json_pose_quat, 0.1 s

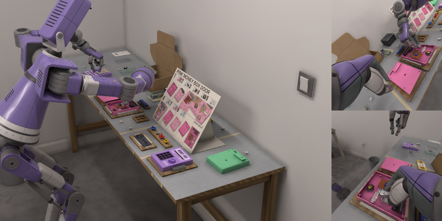R 476 82 63, -41 -11 -91, -10 99 -8, 5, tips 16 33 124, 16 62 125, 7 45 63, -10 43 55. L 406 338 171, 0 0 -100, -91 42 0, 4, tips 15 -33 125, 16 -61 126, 7 -44 74, -10 -40 66. Base. Camera -345 -2072 1122, 40 81 -44, 90 -45 0
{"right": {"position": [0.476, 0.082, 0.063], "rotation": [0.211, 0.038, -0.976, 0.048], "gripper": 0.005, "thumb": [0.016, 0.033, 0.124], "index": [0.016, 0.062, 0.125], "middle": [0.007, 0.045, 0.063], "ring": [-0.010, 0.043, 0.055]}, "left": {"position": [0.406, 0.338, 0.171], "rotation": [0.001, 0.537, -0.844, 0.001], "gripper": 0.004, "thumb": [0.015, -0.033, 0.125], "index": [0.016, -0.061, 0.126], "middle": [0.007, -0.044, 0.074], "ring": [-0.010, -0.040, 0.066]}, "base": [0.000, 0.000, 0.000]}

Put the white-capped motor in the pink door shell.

{"right": {"position": [0.478, 0.081, 0.058], "rotation": [0.209, 0.028, -0.974, 0.078], "gripper": 0.000, "thumb": [0.017, 0.042, 0.122], "index": [0.017, 0.053, 0.122]}, "left": {"position": [0.406, 0.337, 0.171], "index": [0.015, -0.061, 0.126]}}
